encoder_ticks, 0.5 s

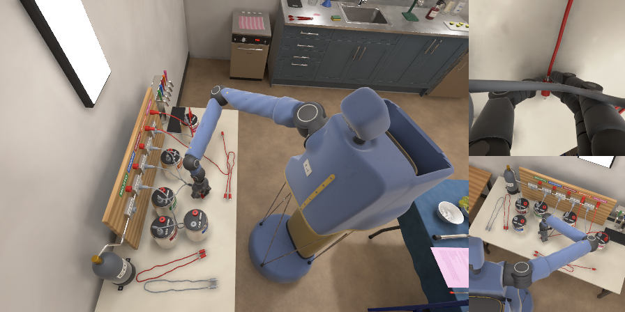R joints 58 57 -89 109 -71 -24 -64, 580 -342 23, 0 1 -100, -93 -38 0, 13, tips 0 -18 177, 15 16 179, -15 18 179. Torso joints 814. Base. Camera 657 349 1460, -21 -53 -82, -95 29 6
2708,2691,1039,3292,1244,1770,1320,13,0,-18,177,15,16,179,-15,18,179,814,0,0,2048

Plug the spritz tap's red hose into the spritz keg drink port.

2705,2692,1039,3291,1250,1767,1317,0,0,8,163,15,-5,169,-15,-5,169,814,0,0,2048
